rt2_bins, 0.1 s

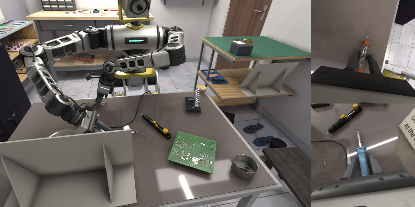R 510 -162 738, 5 70 -71, 100 -7 0, 38. L 274 -218 737, 1 -43 -90, -100 -3 0, 32. Base. Camera 1039 -83 1242, -81 17 -57, 19 98 3

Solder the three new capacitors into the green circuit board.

0 128 128 128 128 128 128 168 128 128 128 128 128 128 181 128 128 128
